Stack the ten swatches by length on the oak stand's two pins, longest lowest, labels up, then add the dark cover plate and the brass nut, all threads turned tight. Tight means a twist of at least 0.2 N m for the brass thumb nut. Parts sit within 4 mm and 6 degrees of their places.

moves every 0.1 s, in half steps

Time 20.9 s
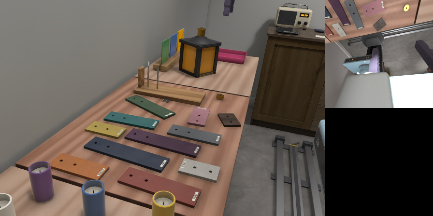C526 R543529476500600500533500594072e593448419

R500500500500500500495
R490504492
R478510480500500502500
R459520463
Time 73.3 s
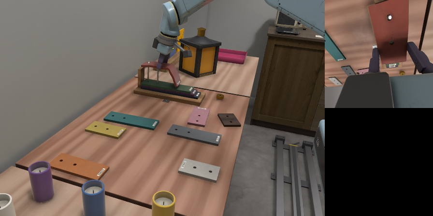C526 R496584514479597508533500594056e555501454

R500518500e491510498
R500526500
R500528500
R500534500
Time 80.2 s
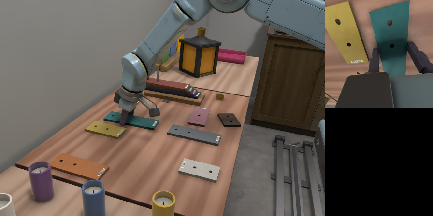C526 R470612456477597508528499596056e532507423

R500466500
R500438500
R500418502e517448481
R501404508
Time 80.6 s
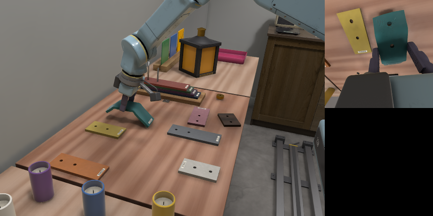C526 R470597456477597508528499596056e535498420

R505402513
R512406532
R521416549
R529436570
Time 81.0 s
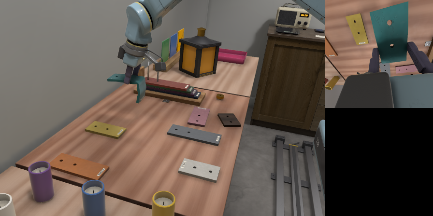C526 R473578464477597508529499596056e542487421

R534458583500502500500
R537482593
R540494594500502500500
R542500596500504500500
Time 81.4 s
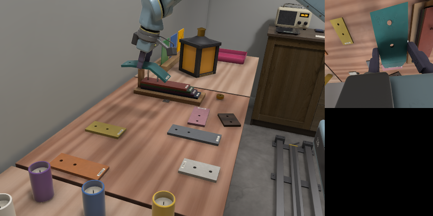C526 R482574484477597508530499595056e548487432

R540502596
R540502594500502500500
R540504594500502500500
R539508590500504500500
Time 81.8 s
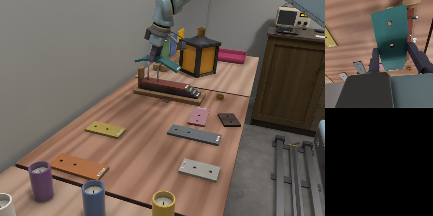C526 R490574505478597508532499595056e553492445

R535512581
R524520554
R511524526
R504516509
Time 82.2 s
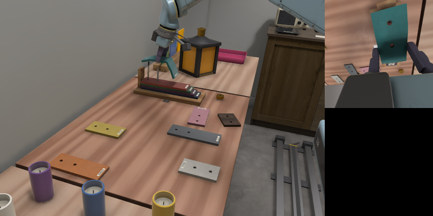C526 R495579515478597509533499594056e555499453

hold
R500500500
hold
hold
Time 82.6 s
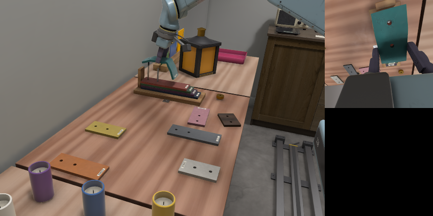C526 R495579515478597509533499594056e555500453

hold
hold
R498502500
R498504500
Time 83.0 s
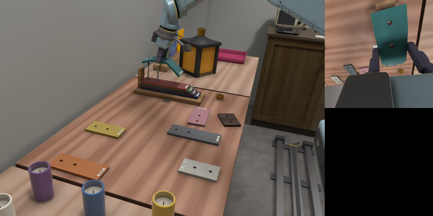C526 R495579515478597509533499594056e555500453

R498508500
R500512500
R500512500
R500512500
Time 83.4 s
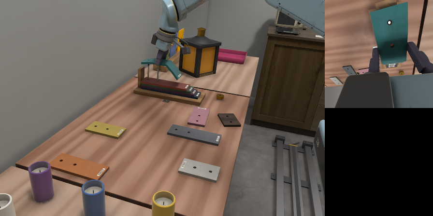C526 R494581515478597509533499594056e555501454

R500512500
R500512500
R502510500
R502508500
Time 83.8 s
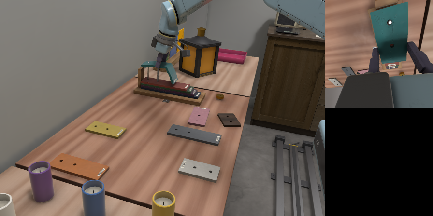C526 R495584515478597509533499594056e555502454

R500504500
hold
hold
hold
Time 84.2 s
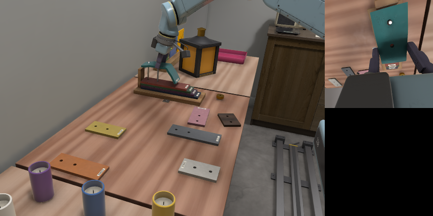C526 R495584515478597509533499594056e554502454

R500508500
R500516500
R500522500
R500526500
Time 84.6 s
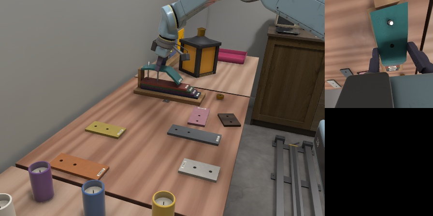C526 R495588515478597509533499594056e554504454

R500532500
R500534500
R500534500
R500536500
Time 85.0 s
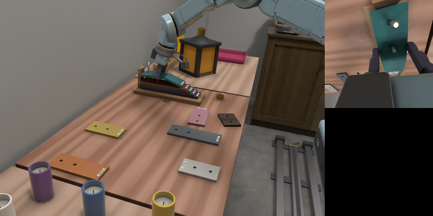C526 R494595515478597509533499594056e553508456

R500532500
R502524500
R502514500
R500506500
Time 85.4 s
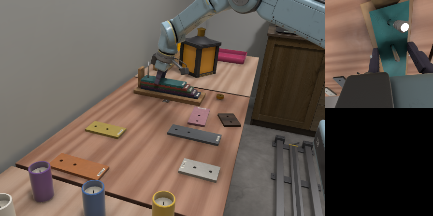C526 R495600515478597509533499594056e553511457

hold
hold
hold
R500500500500500500512
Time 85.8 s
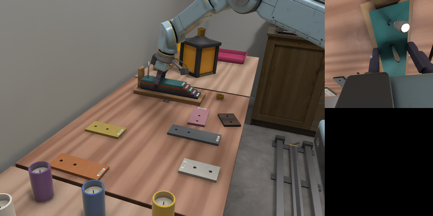C526 R495600515478597509533499594056e553511457

hold
hold
hold
hold
R500498498
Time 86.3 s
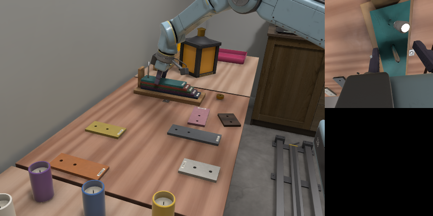C526 R495600515478597509533499594068e553512457

R499494496
R499478494
R502464487
R512460457e502434469
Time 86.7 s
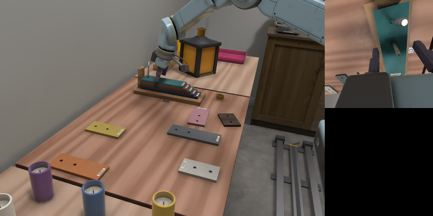C526 R495595514478597509533499594068e553507455

R523468425e504414455
R527484405500500502500e507416452
R530502399
R530510399
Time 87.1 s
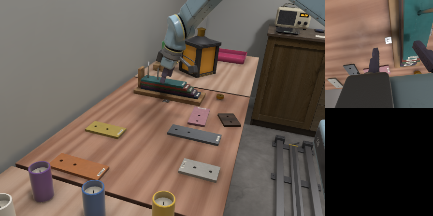C526 R500592495476597509533499594068e555490445

R529510401
R530510401
R530512399
R530512401
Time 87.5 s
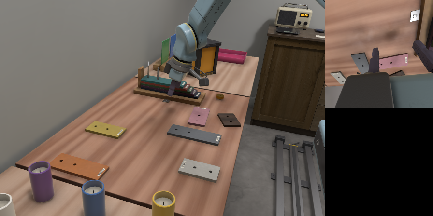C526 R507594473476597509533499594068e556480437

R529514401498500500500
R529518403
R529524403500500502500
R528532407
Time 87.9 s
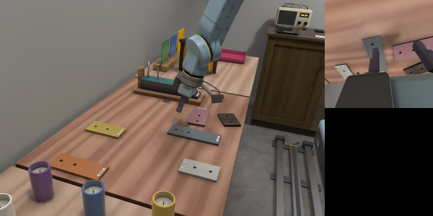C526 R513597454476597509533500594068e556475431

R527540414
R519542439
R510540468
R504524489
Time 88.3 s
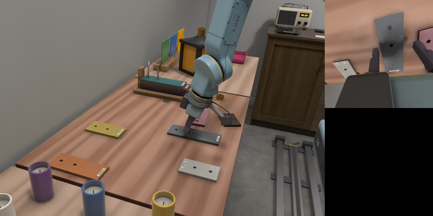C526 R518607438475596509533500594068e553479431

hold
hold
hold
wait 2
R500502500
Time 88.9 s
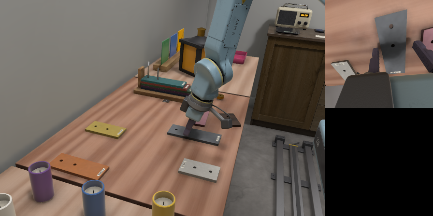C526 R518608438475596509533500594068e552480432

R502508500
R502512500
R502512500
R502510500
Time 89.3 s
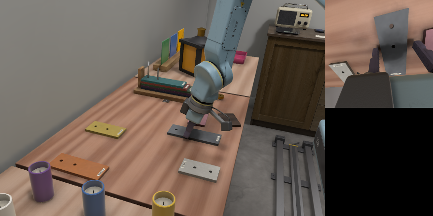C526 R518610437475596509533500594068e551482433

R500510502
R501510504
R501510504
hold
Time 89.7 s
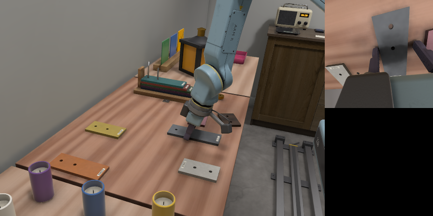C526 R518612438475596509533500594068e551484434

R500502500
R500502500500498500500
hold
R500502500500500500485
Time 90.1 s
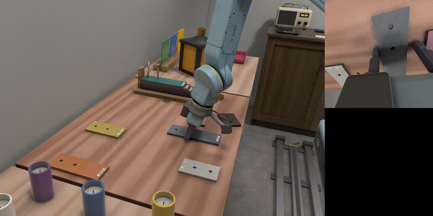C526 R519612438475596509533499595068e551484434

hold
hold
hold
hold
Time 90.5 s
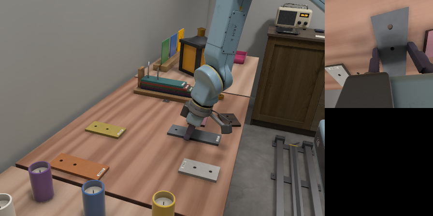C526 R519612438475596509533499594056e551484434

hold
R500484500500500500496
R500464500
R500434502
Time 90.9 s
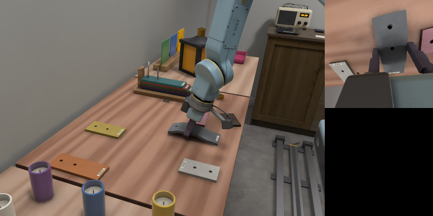C526 R518608438475596509533499594056e552481432

R499414504
R496402509
R491400520
R485404541
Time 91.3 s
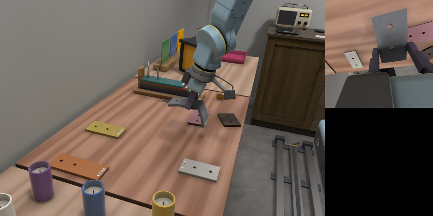C526 R517585442475596509533499594056e561465421

R481418561
R474442580e510492498
R470466591
R466486600
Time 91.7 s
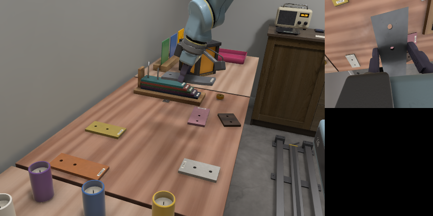C526 R512574457475596509533499594056e564462419

R468498603
R468504603
R466504602
R466502602
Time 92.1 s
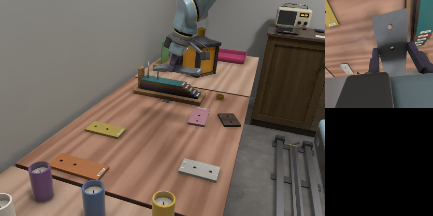C526 R504574482476597509533499594056e560471431

R466502604
R466502604
R466502604
R469506597
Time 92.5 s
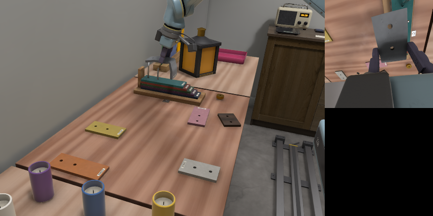C526 R498575501476597509533499594056e556485443

R472510589
R481520561
R490524532
R494516511
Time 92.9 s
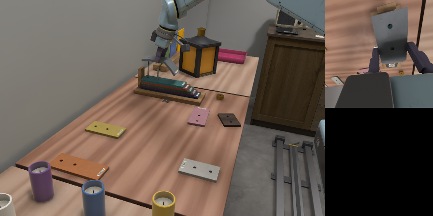C526 R493579516476597509533499594056e554500452

hold
R500500500
hold
hold
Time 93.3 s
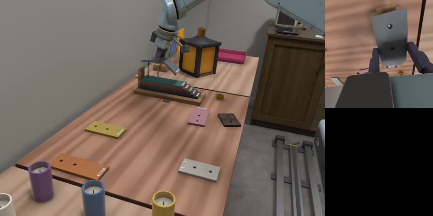C526 R493579516476596510533499594056e554501453

hold
R500502500
R500506500
R500510500
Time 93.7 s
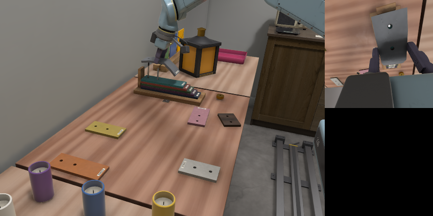C526 R493580516476596509533499594056e554501453

R500512500
R500512500
R500512500
R500510500
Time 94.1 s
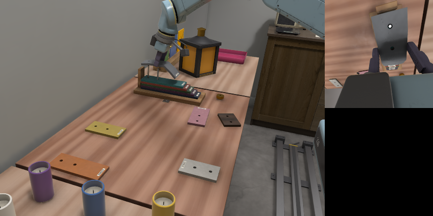C526 R493583516476596509533499594056e554502453

R500510500
R500508500
R500506500
hold
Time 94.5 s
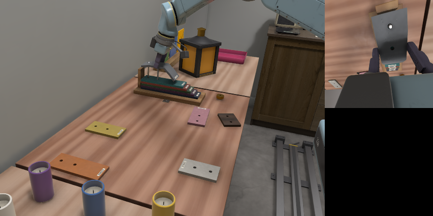C526 R493584516475596509533499594056e553503453

hold
R500508500
R500518500
R500526500
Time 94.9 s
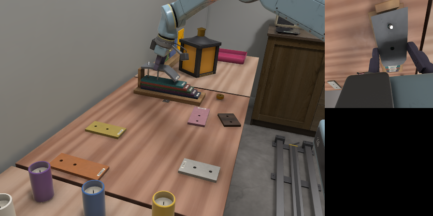C526 R493587516476597509533499594056e553504454

R500530500
R500536500
R500538500
R500536500
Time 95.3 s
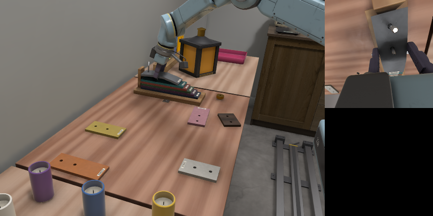C526 R493594516476597509533499594056e552508455

R500530500
R500518500
hold
hold
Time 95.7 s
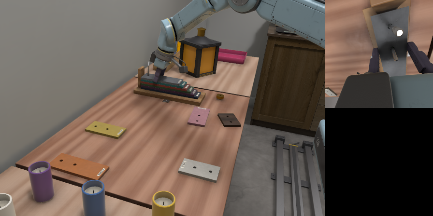C526 R493598516476596510533499594056e552511456

hold
R500500500500502500512
hold
R500500500500500500500
hold
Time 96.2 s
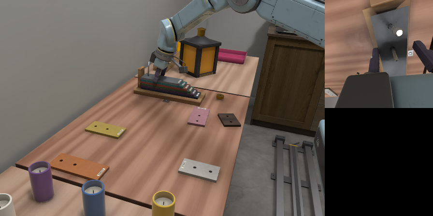C526 R493598516476596510534499594068e552511456

R500498498
R499498496
R497486496
R497468496
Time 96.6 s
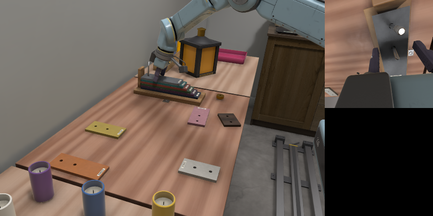C526 R493597515476596510533499594068e552510455

R495446487
R488430468
R478434445
R467460421
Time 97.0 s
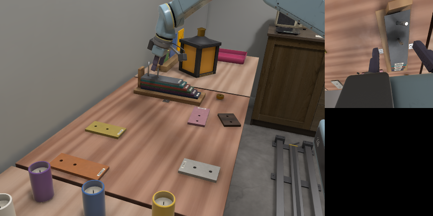C526 R490583508475596510533499594068e552499449

R461486408
R459502402e470472434
R461510401
R459512400
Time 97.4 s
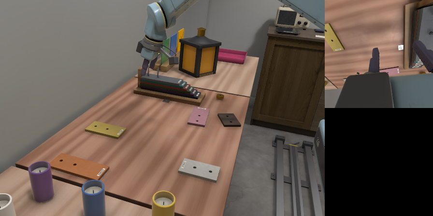C526 R482583487475596510534499594068e546492435

R460510404
R460510404
R460510404500500502500
R461510401
